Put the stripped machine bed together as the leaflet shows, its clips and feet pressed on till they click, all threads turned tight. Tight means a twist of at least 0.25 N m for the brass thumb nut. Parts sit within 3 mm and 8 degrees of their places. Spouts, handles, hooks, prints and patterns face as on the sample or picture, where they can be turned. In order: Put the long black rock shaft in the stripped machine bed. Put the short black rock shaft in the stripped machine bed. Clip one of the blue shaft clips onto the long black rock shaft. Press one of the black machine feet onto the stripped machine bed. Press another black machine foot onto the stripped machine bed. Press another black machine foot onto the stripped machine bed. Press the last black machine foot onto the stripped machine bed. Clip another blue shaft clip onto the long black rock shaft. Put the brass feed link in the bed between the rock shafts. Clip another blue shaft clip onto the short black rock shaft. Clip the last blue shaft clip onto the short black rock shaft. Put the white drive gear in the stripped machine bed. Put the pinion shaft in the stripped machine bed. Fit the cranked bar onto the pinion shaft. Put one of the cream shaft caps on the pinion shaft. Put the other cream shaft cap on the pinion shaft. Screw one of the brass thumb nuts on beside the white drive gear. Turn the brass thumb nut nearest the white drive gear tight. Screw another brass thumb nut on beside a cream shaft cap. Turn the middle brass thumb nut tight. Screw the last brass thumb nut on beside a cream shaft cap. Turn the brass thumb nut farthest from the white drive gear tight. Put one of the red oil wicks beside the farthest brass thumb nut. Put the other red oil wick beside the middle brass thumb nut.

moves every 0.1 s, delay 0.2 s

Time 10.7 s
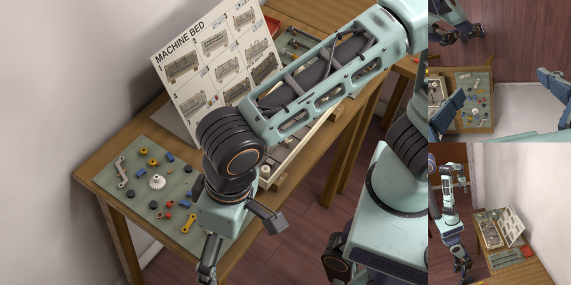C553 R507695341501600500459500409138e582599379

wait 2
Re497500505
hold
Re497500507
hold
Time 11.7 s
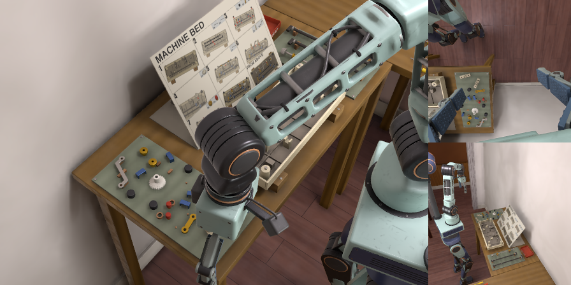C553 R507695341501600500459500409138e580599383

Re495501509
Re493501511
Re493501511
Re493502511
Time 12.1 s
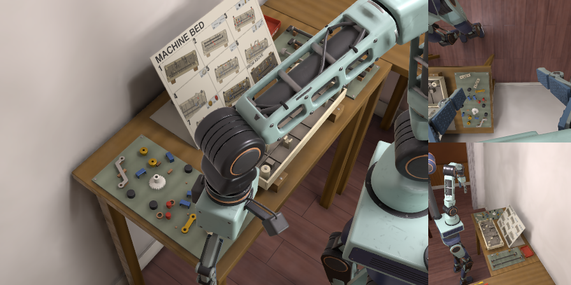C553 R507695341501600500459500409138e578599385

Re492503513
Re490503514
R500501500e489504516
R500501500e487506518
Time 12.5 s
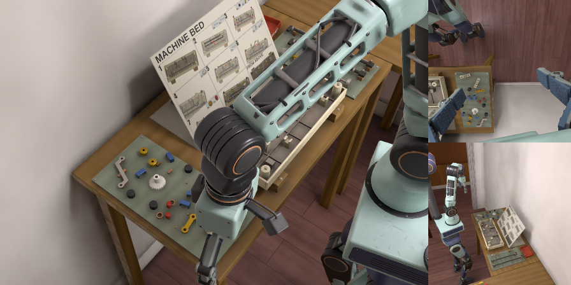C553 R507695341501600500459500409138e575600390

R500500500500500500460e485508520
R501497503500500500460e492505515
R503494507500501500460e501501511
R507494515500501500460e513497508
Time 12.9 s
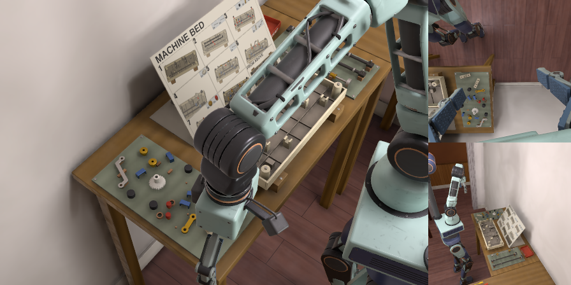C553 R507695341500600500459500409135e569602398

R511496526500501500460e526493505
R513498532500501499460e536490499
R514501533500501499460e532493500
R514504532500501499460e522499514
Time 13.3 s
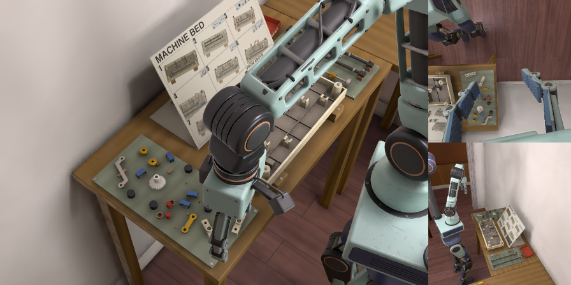C553 R511692351500600500458500409076e580600402

R514505535501501499462e515504529
R516506541501501500500e515508540
R519508546500502500500
R522510551500502499500
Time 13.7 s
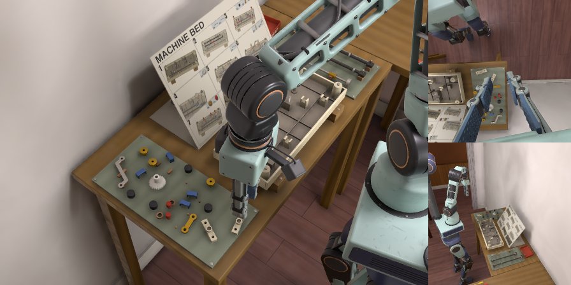C553 R517694364500600500457500410025e586600409

R522510551501502499500
R521511550501502499500
R521512550501502499500
R521512550
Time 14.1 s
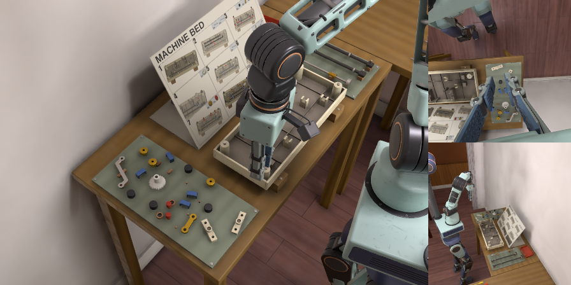C553 R527699389500600500454500411023e600609433

R521512550501502499500
R521512550
R521513549501502499500
R521513549
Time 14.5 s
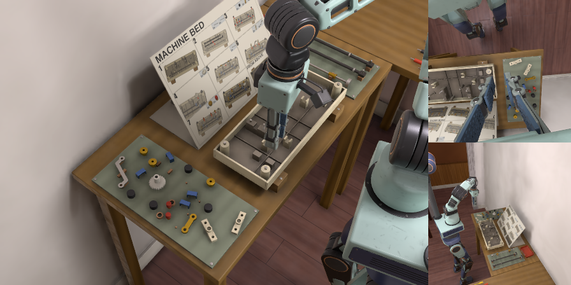C553 R535704408501600500452500412023e612616441

R521513550501502499500
R521513550
R521514550501502500500e528520505
R521514549e524519503
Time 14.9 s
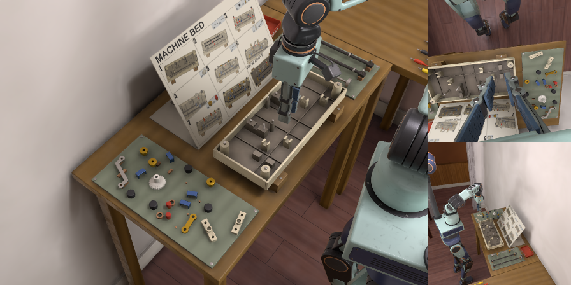C553 R545710432501600499450500413023e630628447

R521514549502502499500e520517502
R521514550
R521514550501502499500
R521514550e513515503
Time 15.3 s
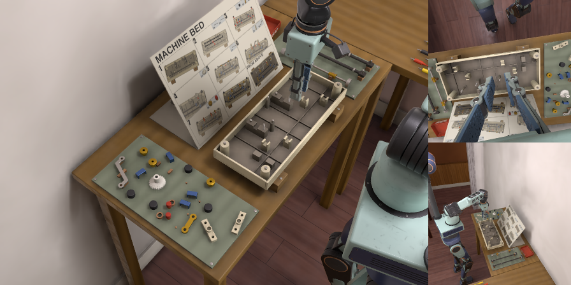C553 R553715451501600500448500415023e639635449

R521515550501502499500e511516505
R521516550e508516505
R521515550501502499500e506515505
R520515549e504514506
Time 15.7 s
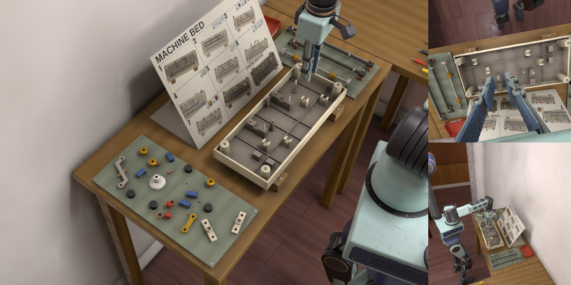C553 R563722475501600500445500416023e646644451

R520516550502502499500e502514508
R520516550e500515509
R520516550501502500500e498516510
R520516549e495516511
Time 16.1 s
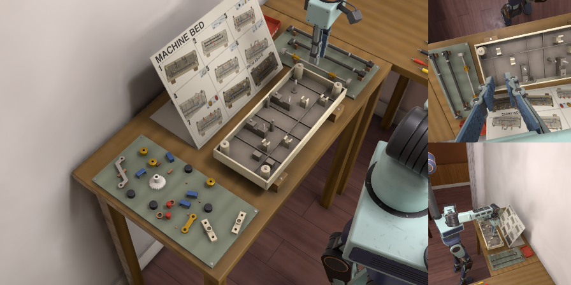C553 R571728494501600500443501418023e647650453

R521517549501501499500e493516512
R520517548502502499500e491517513
R520518549502502499500e489516513
R520519549e486519515
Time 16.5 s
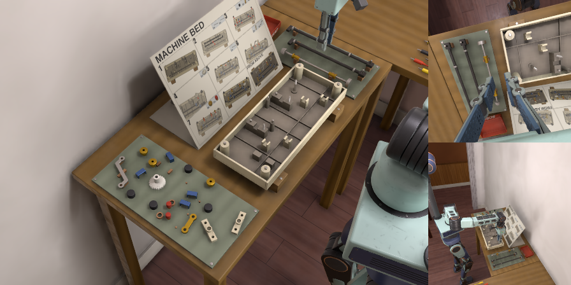C553 R581736518501600500441501419023e645660459

R520519549501502499500e482519516
R519520547e480519515
R517520545502501499500e477520516
R515520538502501499500e478519514
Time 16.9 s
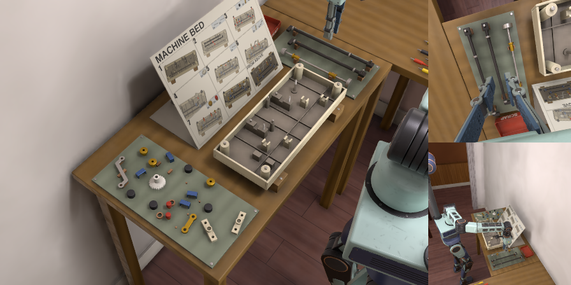C553 R590745539501600500439500421023e638669466

R511519530e480518512
R507515520502501499500e486511507
R502510511e493506503
R500504505
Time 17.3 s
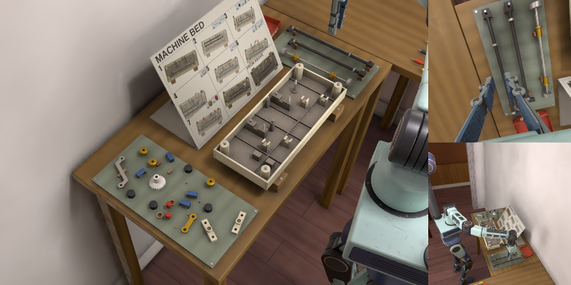C553 R595753551502600500438501421023e630676471

R500501502
hold
hold
hold
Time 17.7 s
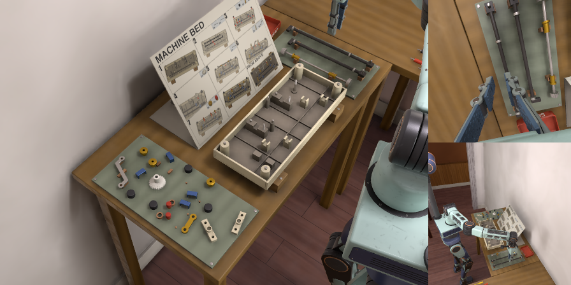C553 R595755553502600501438502422023e628678472

R500500500
R499502499
R497506496500500501500
R496514493
R495522492499500502500
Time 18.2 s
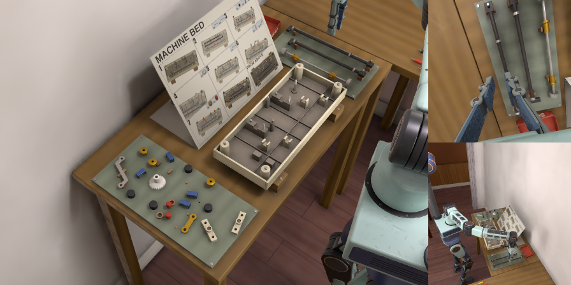C553 R595756552502600501438502422023e629678471

R495526493
R496525497
R499518499500500501500
R500512500
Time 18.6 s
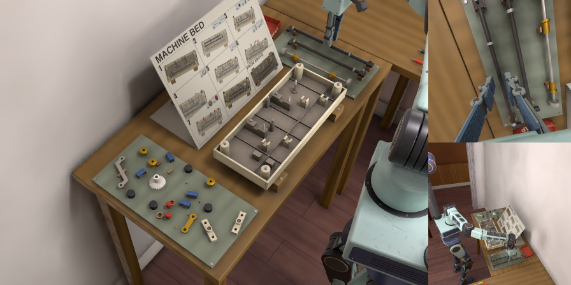C553 R593766549500600500438500422023e631682471

R501507500
hold
hold
hold
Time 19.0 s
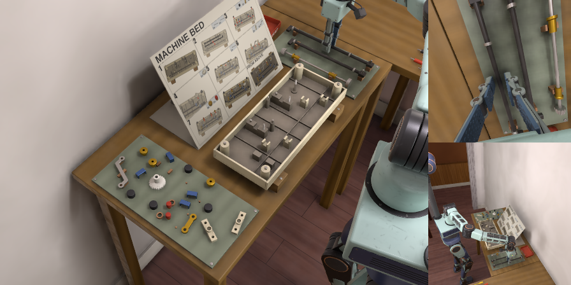C553 R593770549499600500438500422023e631684471

hold
R499500500500500500476
hold
R500500500
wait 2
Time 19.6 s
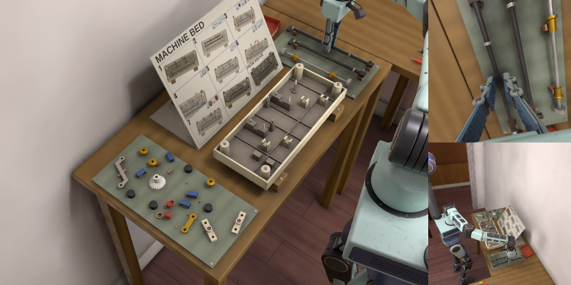C553 R593770549499600500438500422012e631684471

hold
R500499500
R500494500e501501500
R500486499500502500500
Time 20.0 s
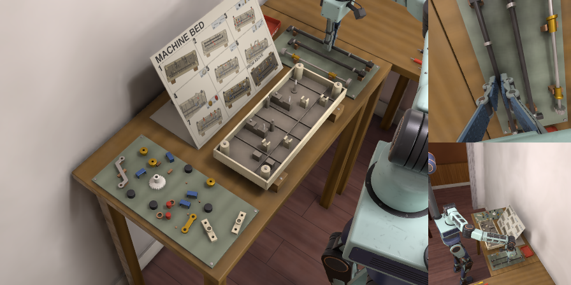C553 R593770549499600500438500422008e631684471

R499474496500507500500
R497464491500513500500
R493463482500517500500
R490467473499518500500e516476489
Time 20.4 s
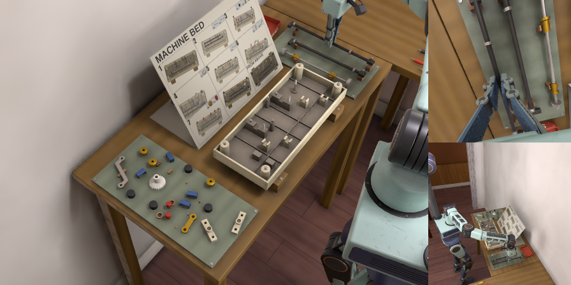C553 R593764549499600500434500425008e632681471

R488474467499518500500e518481488
R485481463499518501500
R484487460499517501500
R484490459499518501500e513483487
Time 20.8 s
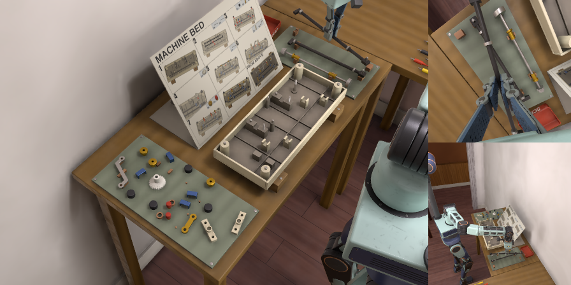C553 R588749536500600501414501448008e641667464

R484493458499518501500e511485488
R483494458499518501500e509485489
R483496458499518500500e506484490
R483497457499518500500e504484491
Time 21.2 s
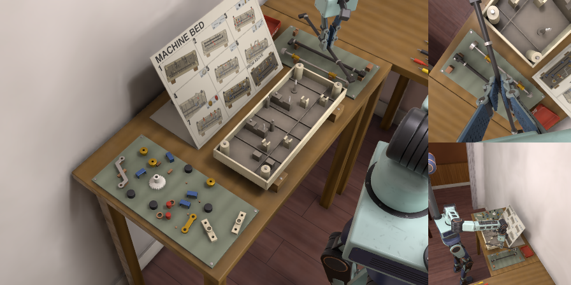C553 R581745518500600501404500473008e646660459

R484498458499518501500e503485491
R483499458499518501500e501485492
R483500458499518501500e498486494
R483500458499518501500e496485494
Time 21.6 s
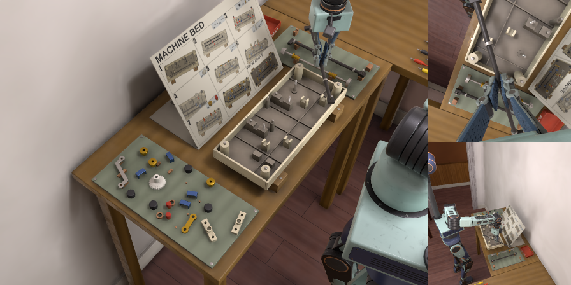C553 R574744499500600501400500502008e648652454

R483501458499518501500e494485495
R483502458499518501500e492486497
R483503458499518500500e489486499
R484505458499518500500e487487500
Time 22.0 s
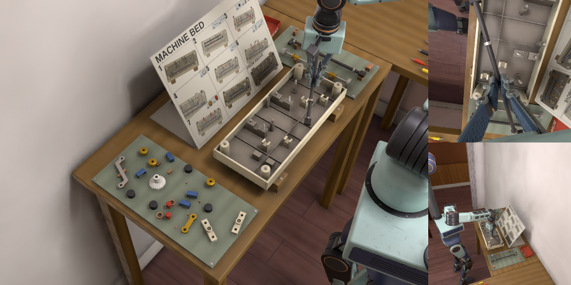C553 R568744483500600501403499526008e646647452

R485509461499518501500e485489502
R486513466499516501500e484492505
R491514478499512501500e487499506
R496513490499507501500
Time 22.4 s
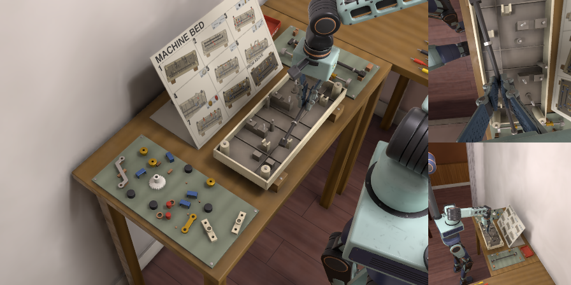C553 R561747464500600501414499551008e640640452

R499509497500503500500
R500505500500501500500
hold
hold
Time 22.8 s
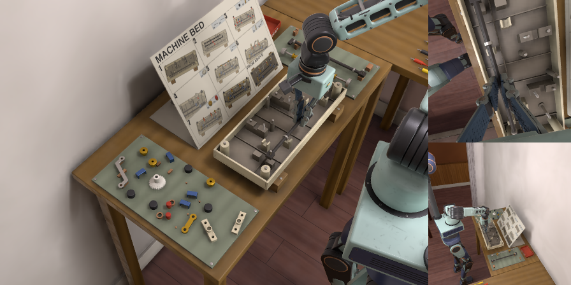C553 R559753458499600500421499562008e636640455

hold
hold
R502503502501500499500
R503505503501500498500
R502505502
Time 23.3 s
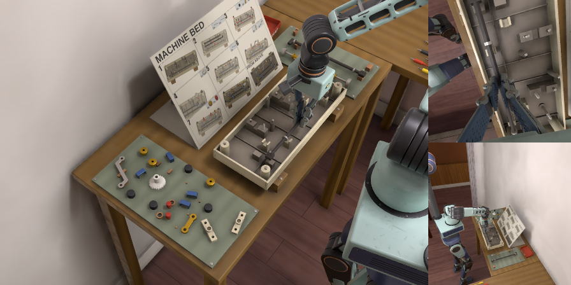C553 R559753458499600500421499562008e636641455

R501504500
R500505499
R500506500
R500506500
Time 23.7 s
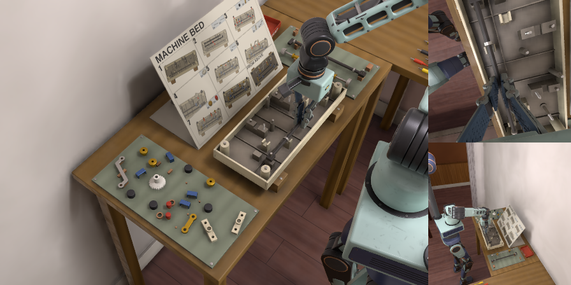C553 R560756459501600501421500562008e634641456

R500506500
hold
hold
R500500500
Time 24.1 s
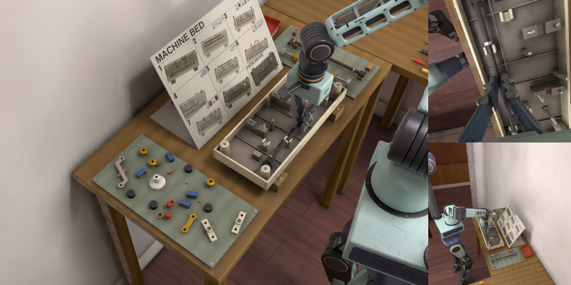C553 R560759459501600501421500562008e633642457

hold
R500501500501500500515
hold
hold
hold
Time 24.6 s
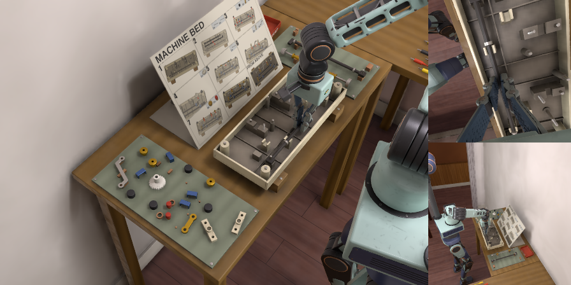C553 R560759459500600501421500562014e634643457

R500498500e501501500
R500493500500499500500e502499498
R501488502500497500500e505496495
R504483511500492500500e510496492
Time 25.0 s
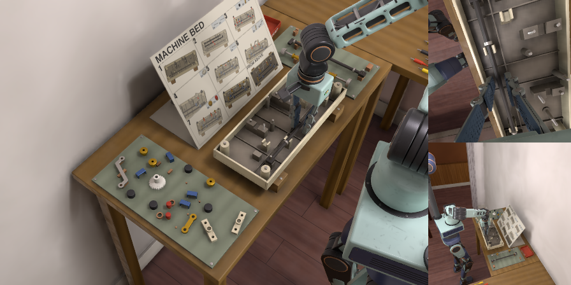C553 R560758459501600501421500562023e634642457

R508481520500486500500e515499490
R511485528500482500500e517505493
R512492532500481500500e515510497
R513497534500482499500e512512500
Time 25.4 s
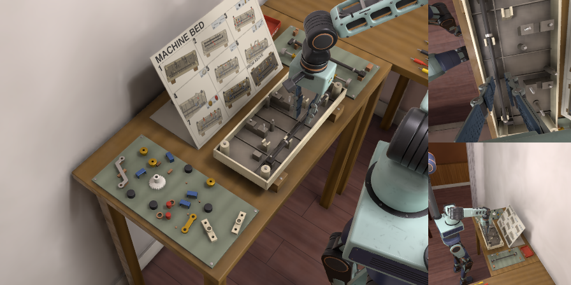C553 R562751465500600502413500549023e640642453

R513498533500482499500e510513501
R513499533500482500500e509513501
R513500534500482500500e509513502
R513501534500481500500e506514504
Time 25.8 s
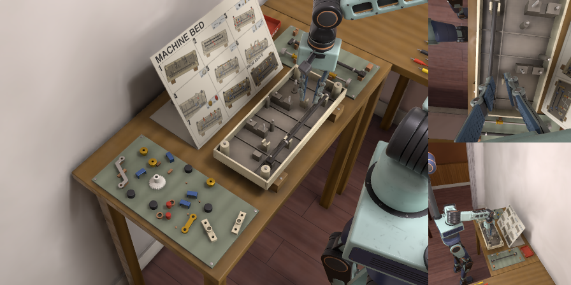C553 R567749480500600501403500523023e645648454

R513502533501482499500e504512504
R513502534501482499500e503514505
R513502533500482500500e501514506
R512503533500481500500e500514506
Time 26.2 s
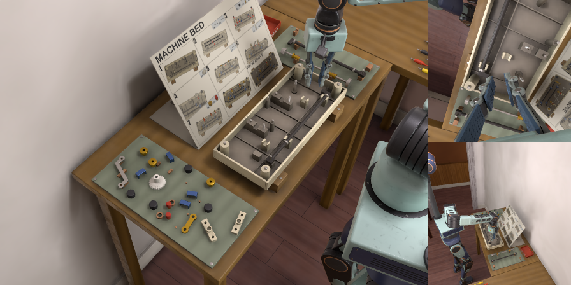C553 R572750493500600501400500498023e647653455

R512503533501481500500e498514507
R512503534501482500500e497513507
R513504534501482499500e495515509
R513505533501482499500
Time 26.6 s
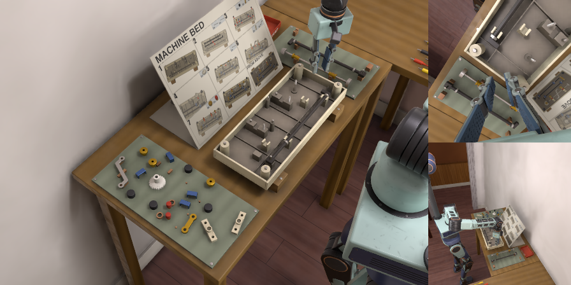C553 R578751508499600500405499470023e647660458

R512506533500481500500
R513508533500481500500
R512510531501482499500e491516509
R510513528501483499500e490517509
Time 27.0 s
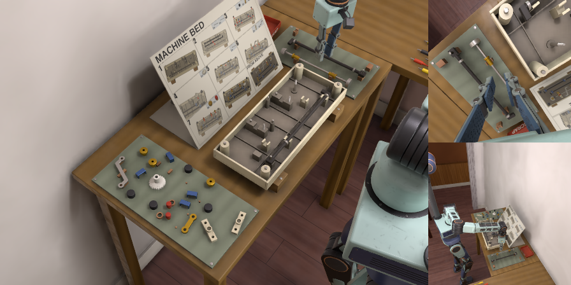C553 R583753523499600499417499445023e644666462

R508515523501485500500e491515508
R505515514501489500500e495512505
R502511506501493500500e499509502
R501506501
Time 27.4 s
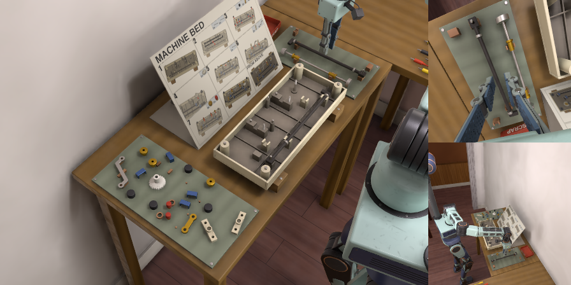C553 R588760536499600499435499424023e639675467

hold
hold
hold
R500504500
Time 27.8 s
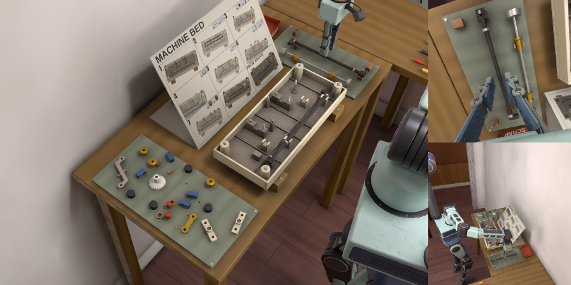C553 R588762537499600500438499421023e639676467

R500510500
R500515500
R500516500
R500512500
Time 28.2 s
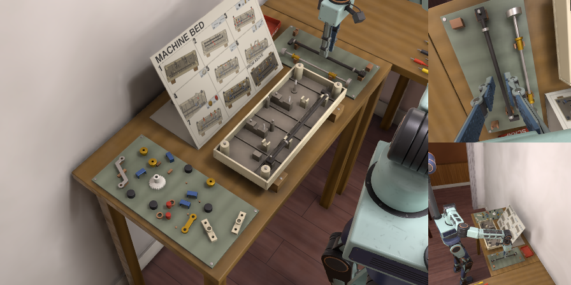C553 R588764536499600500438499422023e639677467

R500507500
hold
hold
hold
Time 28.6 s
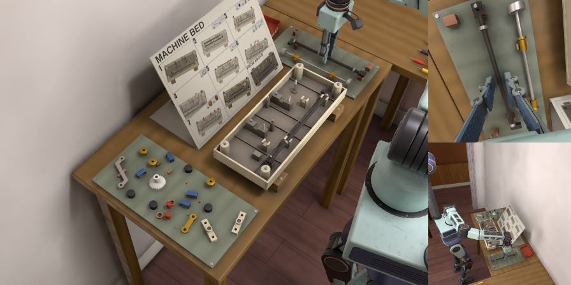C553 R588769536499600500438499422023e639679467

R500500500500499500477
hold
hold
hold
hold
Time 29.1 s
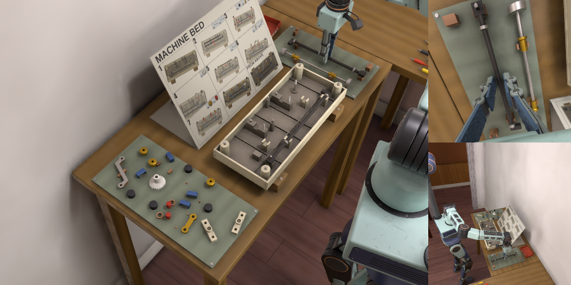C553 R588769536499600500439500421009e639679467

hold
hold
hold
R500497500500501500500
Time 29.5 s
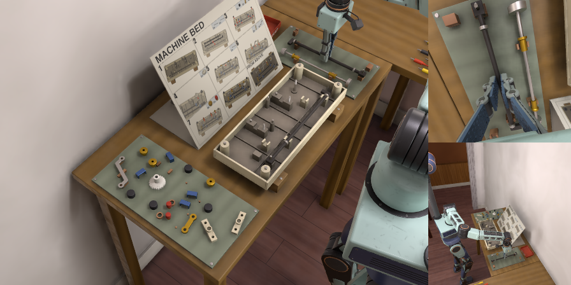C553 R588769536499600500439499421008e639679467

R499491500
R499480498500505500500e502491498
R498469496500512500500e503484496
R495464491500516500500e504478494
